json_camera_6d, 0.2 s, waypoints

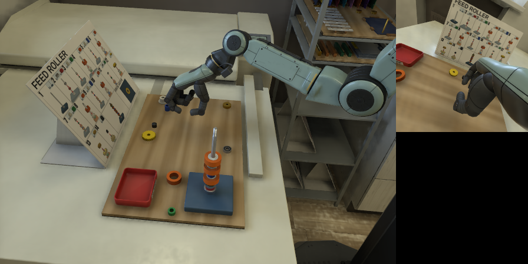R -39 -54 974, -11 89 45, -98 -18 12, 13, tips 23 33 128, 24 77 130, 8 52 88, -13 48 79. Base. Camera 663, 3 -77 -64
{"arm": {"position": [-0.039, -0.054, 0.974], "rotation": [-0.188, 0.429, -0.883, -0.976, -0.180, 0.120], "gripper": 0.013, "thumb": [0.023, 0.033, 0.128], "index": [0.024, 0.077, 0.130], "middle": [0.008, 0.052, 0.088], "ring": [-0.013, 0.048, 0.079]}, "base": [0.000, 0.000, 0.000]}

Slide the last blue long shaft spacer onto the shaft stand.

{"arm": {"position": [-0.054, -0.074, 1.018], "rotation": [-0.231, 0.439, -0.868, -0.966, -0.207, 0.152], "gripper": 0.012, "thumb": [0.022, 0.034, 0.128], "index": [0.024, 0.079, 0.130], "middle": [0.008, 0.052, 0.089], "ring": [-0.013, 0.048, 0.080]}, "base": [0.000, 0.000, 0.001]}
